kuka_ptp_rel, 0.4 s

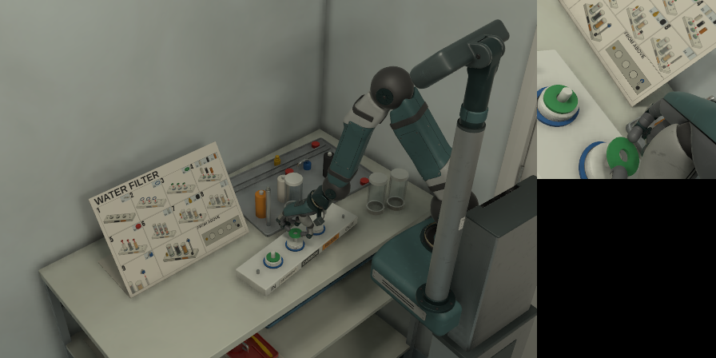R joints -25 28 138 -23 0, 440 194 72, -1 0 -100, 91 42 -1, 20, tips 17 23 106, 17 70 107, 6 45 65. Torso joints 691. Base. Camera -696 1084 1378, 65 -46 -61, -58 -81 -1

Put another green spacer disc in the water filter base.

PTP_REL {A1 0.01, A2 0.04, A3 -0.07, A4 0.05, A5 -0.01}
GRIP(4.9)
SET_thumb({thumb_x -1.1, thumb_y 1.2, thumb_z -0.2})
